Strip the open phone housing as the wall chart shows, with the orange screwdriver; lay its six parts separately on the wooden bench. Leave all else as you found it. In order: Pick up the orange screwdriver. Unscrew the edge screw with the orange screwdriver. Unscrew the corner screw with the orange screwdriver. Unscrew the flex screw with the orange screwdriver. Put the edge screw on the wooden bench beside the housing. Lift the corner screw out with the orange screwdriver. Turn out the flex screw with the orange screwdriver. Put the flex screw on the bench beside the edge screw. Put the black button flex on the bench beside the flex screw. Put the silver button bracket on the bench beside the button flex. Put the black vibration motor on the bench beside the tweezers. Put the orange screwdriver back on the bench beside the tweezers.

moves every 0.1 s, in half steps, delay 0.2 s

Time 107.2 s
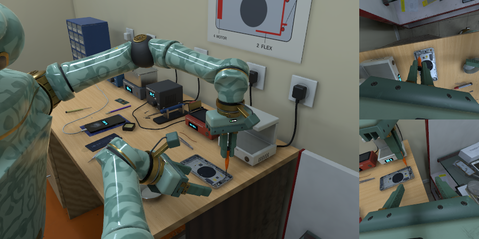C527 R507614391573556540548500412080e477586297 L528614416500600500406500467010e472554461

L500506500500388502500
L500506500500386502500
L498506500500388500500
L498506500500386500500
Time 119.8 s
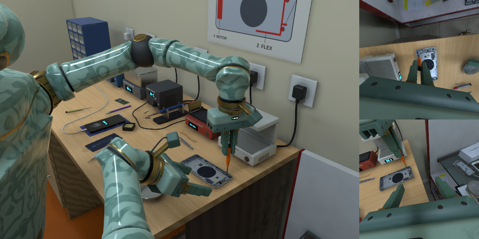C527 R507614391573556540548500412080e477586297 L529613418500600500402500481010e472554461

L500500498500614500500
L500500498500614500500
L500500500500608500500
L500500500500594500500
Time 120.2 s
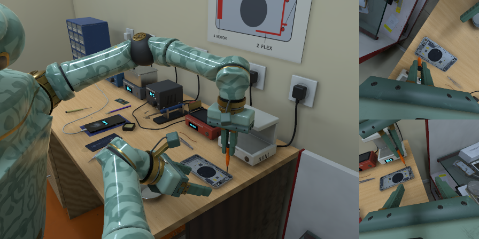C527 R507614391573556540548500412080e477586297 L529613418500600500420500559010e472553461

L500498500502574500500
L500498500502542500500
hold
L500500500500502500500
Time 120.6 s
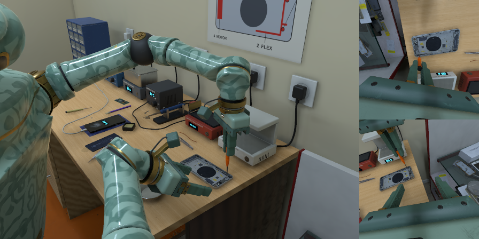C527 R507614391573556540548500412080e477586297 L529613418500600500475500597010e472552460

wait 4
L498500500
hold
L498502500500476500500
L498504500500432500500
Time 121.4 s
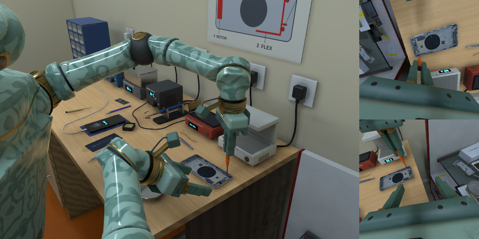C527 R507614391573556540548500412080e477586297 L529613418500600500481500598010e472552460

L498504500500400500500
L498504500500388500500
L498504500498386500500
L498506500498386500500
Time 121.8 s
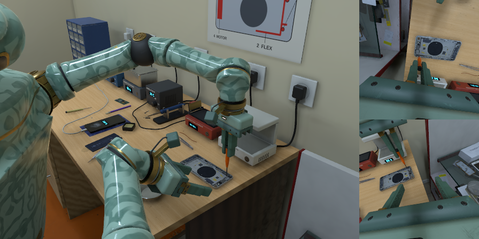C527 R507614391573556540548500412080e477586297 L529614418500600500436500577010e472553461

L500506500500388500500
L500506500500386500500
L500506500500386500500
L500506500500388500500
